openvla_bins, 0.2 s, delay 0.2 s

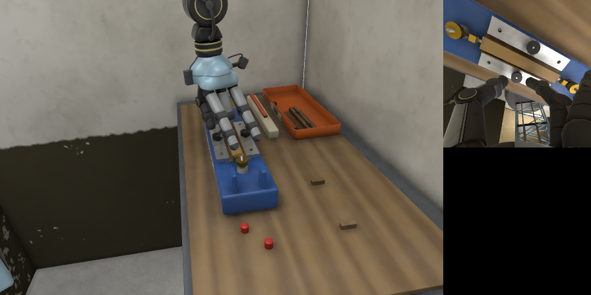R -13 -54 762, 8 86 50, 52 39 -76, 34, tips 0 -30 176, 30 124 158, 0 27 178, -30 124 157. Camera 455, -7 -86 -50

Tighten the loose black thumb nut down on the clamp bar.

128 128 129 123 63 92 57 128 128 128 128 128 128 128 128 128 128 128 128
